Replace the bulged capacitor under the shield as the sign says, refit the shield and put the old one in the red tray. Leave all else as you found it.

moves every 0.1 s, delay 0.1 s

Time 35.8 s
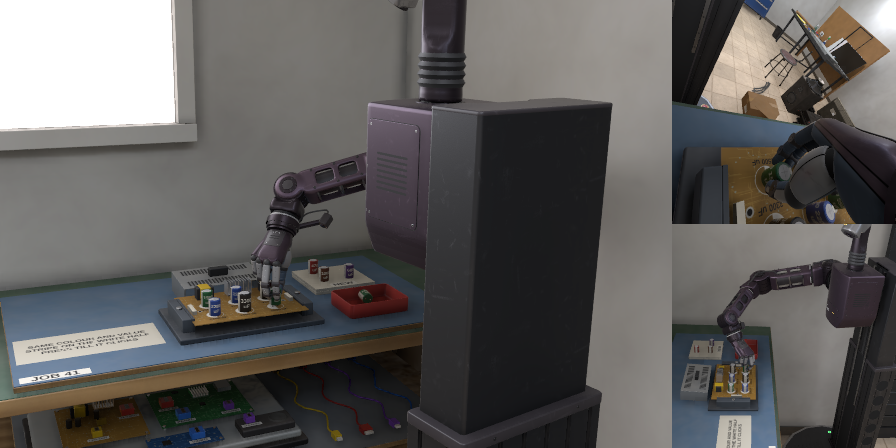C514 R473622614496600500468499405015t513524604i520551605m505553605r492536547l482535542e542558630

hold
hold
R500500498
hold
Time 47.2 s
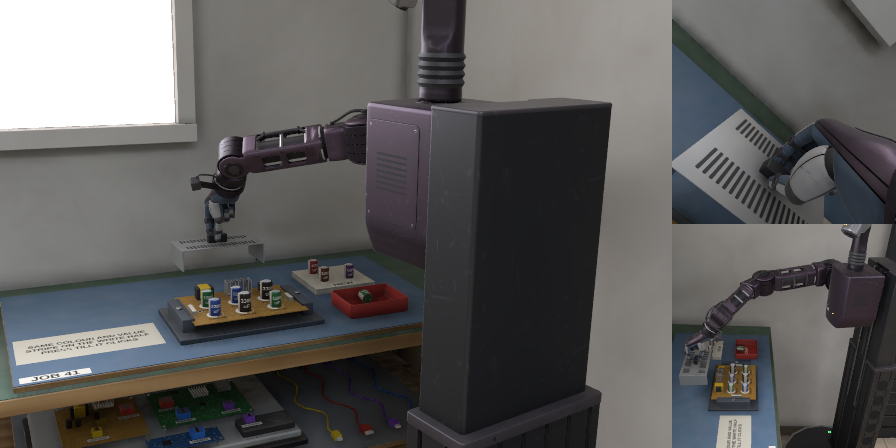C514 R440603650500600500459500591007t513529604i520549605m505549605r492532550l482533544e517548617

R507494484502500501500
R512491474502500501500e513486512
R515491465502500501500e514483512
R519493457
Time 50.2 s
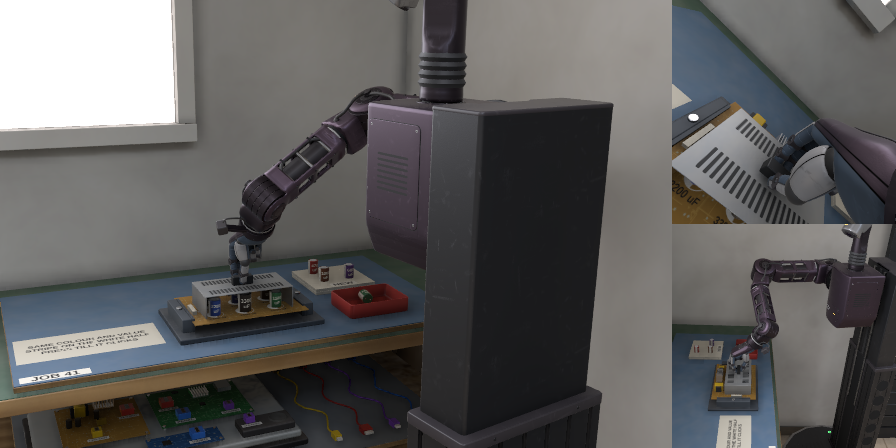C514 R457615614499600504459496591007t513529604i520549605m505549605r492532550l482533544e519538619

R500512499
R500513499
R500511499
R501507499e499500499
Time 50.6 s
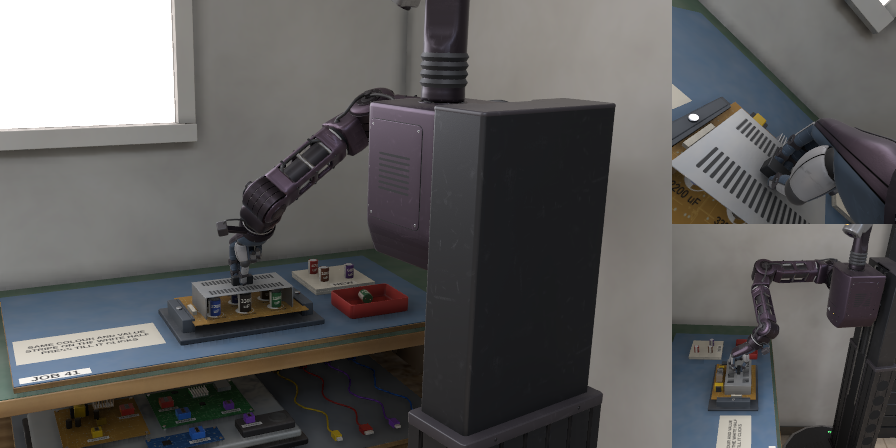C514 R457615614498600505459495591007t513530604i520549605m505549605r492532550l482533544e519539619

R501502499e499497499
R500498499e499496499
R500496499
hold
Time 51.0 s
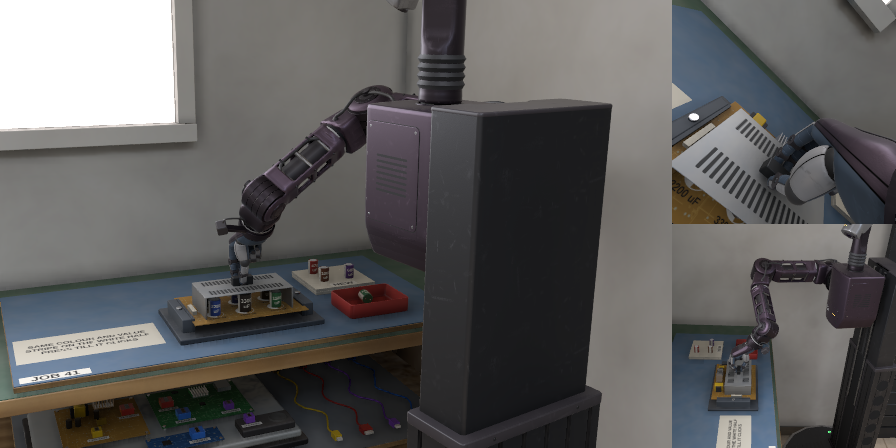C514 R457615614499600504459496591007t513529604i520549605m505549605r492532550l482533544e519537619

hold
R501498499t505535480i496480491m498482490
R501499499t501513495i499493497m499493497
R501498499t500499500i500501500m499501500
R500495499t500497500i500503500m499503500
R501488499t500496500i500505500m500504500
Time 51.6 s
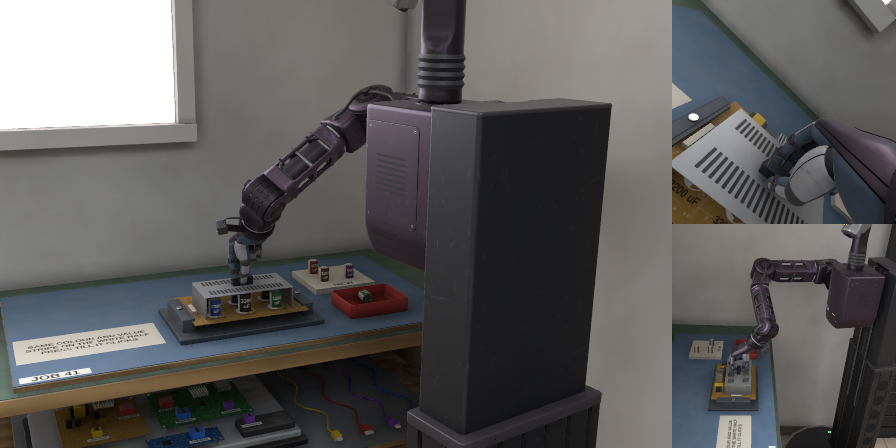C514 R457614614499600504458496591011t513527604i521551606m505551606r492532550l482533544e519537619

R501481498t500484499i500516499m500516499r500500501l500500501
R502472496t499474500i499524500m500525500r500501504l500500503e503477499
R503464492t499480500m500520500l500500503e501464494
R505461485e500457489
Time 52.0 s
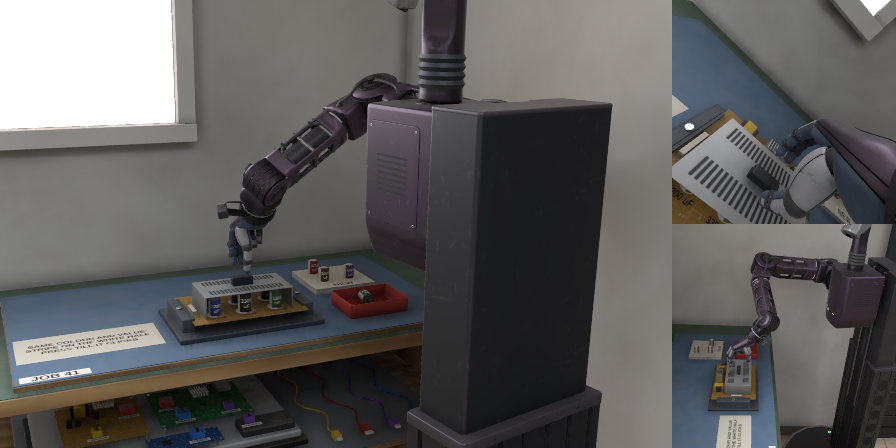C514 R458605614499600504459496591050t513508605i520571606m505571606r492532552l482533546e520532619

R507464480l500500501e500458486
R507473482r500500501l500500501e501468488
R506481487l500500501e500477490
R503490493r500501501l500500501e500486493
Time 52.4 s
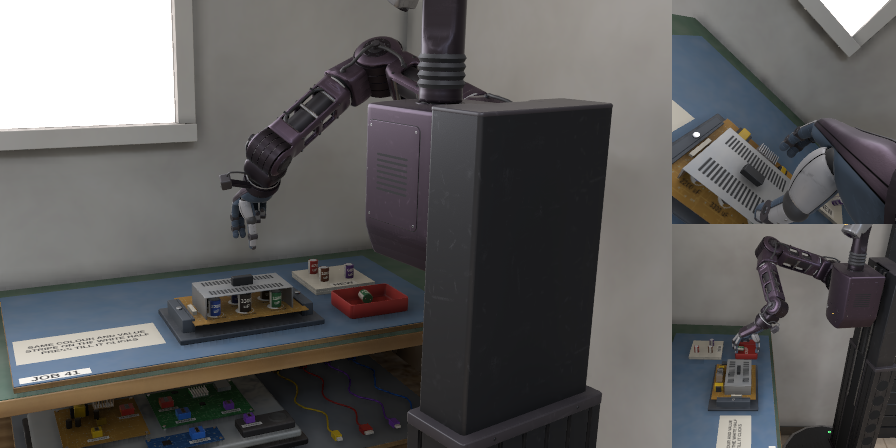C514 R460592607499600504458496591062t512502604i519576606m505576605r492533554l482533548e521516614

R501496497r499501501l500500502e500495497
hold
hold
hold
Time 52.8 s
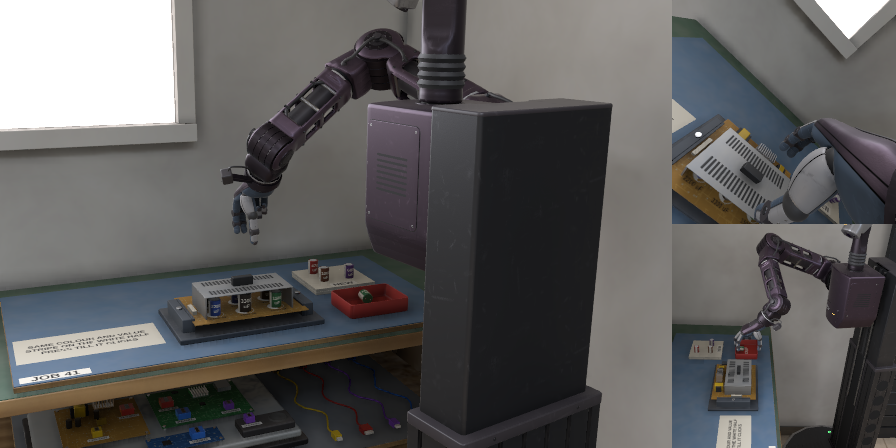C514 R461591606499600504458496591062t512502604i519576606m505577605r491534555l482533550e521512613

hold
hold
hold
hold
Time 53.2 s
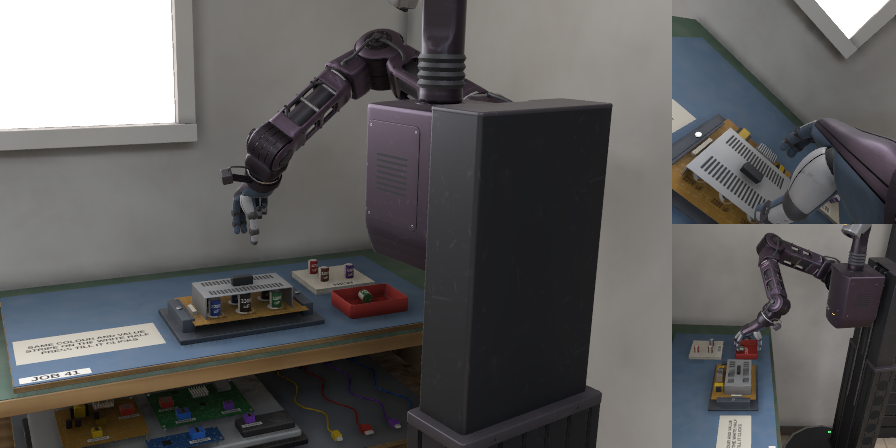C514 R461591606499600504458496591062t512502604i519576606m505577605r491534555l482533550e521512613

hold
hold
hold
hold
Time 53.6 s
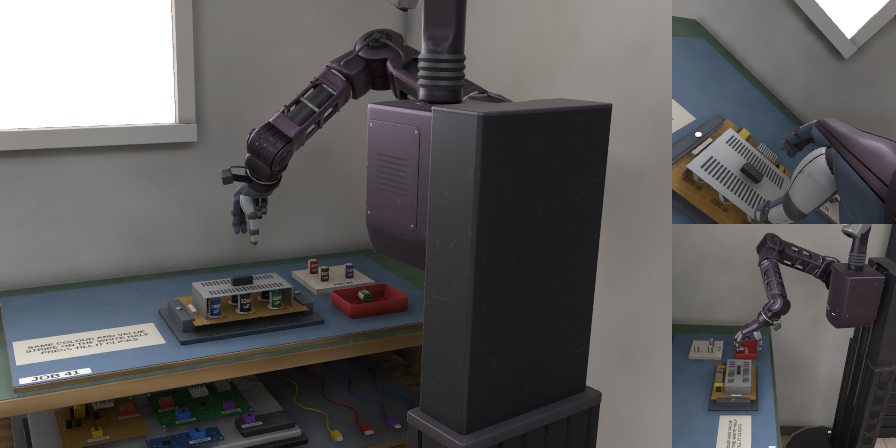C514 R461591606499600504458496591062t512502604i519576606m505577605r491534555l482533550e521512613

done
